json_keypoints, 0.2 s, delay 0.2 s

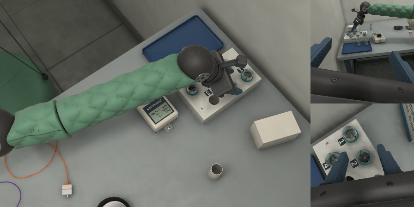R 1002 -196 90, 56 20 -80, 34 -94 1, 55. L 548 268 265, 59 -80 -7, -78 -54 -31, 110. Camera 829 -683 1076, -4 38 -92, 100 6 -1
{"right": {"points": [934.1, -219.5, 185.9, 988.9, -160.3, 89.4, 1014.5, -231.1, 89.8]}, "left": {"points": [477.1, 364.6, 273.6, 497.3, 232.8, 244.6, 598.6, 303.4, 285.3]}}

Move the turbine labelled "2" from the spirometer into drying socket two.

{"right": {"points": [900.4, -230.9, 245.3, 945.9, -146.0, 148.6, 990.0, -268.3, 149.4]}, "left": {"points": [477.0, 364.6, 273.6, 497.3, 232.9, 244.6, 598.4, 303.5, 285.5]}}
